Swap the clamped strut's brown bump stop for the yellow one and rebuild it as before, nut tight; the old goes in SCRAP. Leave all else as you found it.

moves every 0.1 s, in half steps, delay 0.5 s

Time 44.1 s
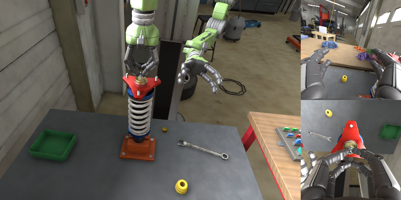C541 R499580378499600500400499491005t518490644i518511645m482506642r482495642e493538452 L550590379492500400402483508109t518562646i518438646m482438647r482562647e599586506

R501498501500500500500
hold
hold
hold
R500498503
hold
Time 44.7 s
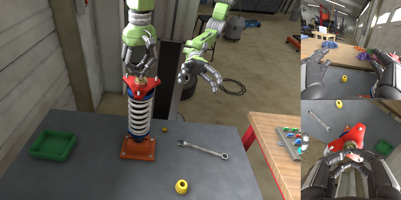C541 R497580377500600500409500459005t518490644i518511645m482506642r482495642e493538451 L551590379492500400402483508109t518562646i518438646m482438647r482562647e599587506

hold
Rm500488493r500512493
Rt501512495i500481491m500489494r500511494
R502502504500502500500t501506498i500489495m500497498r500503498
R502504504500504500500t501496501i500502500m500509503r500490503
R502506504t500489502i500510501m500517504r500483504
Rt500487502i500512502m500516504r500484504
Rt500487503i500513502
Rt500495501i500506501r500496501
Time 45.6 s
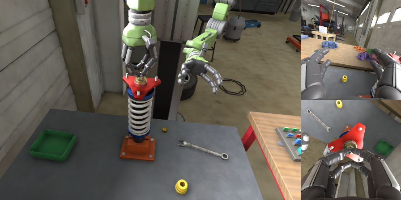C541 R497580377500600500409500459005t518490644i518510645m482506642r482495642e493538452 L551590379492501400402483508109t518562646i518438646m482438647r482562647e599586506

Rt500500501i500501500m500501500
R500498503500504500500t500502500
R503498503500522500500
R507498504500548500500i500499500r500501500
R512498505500578500500m500499500e505508497
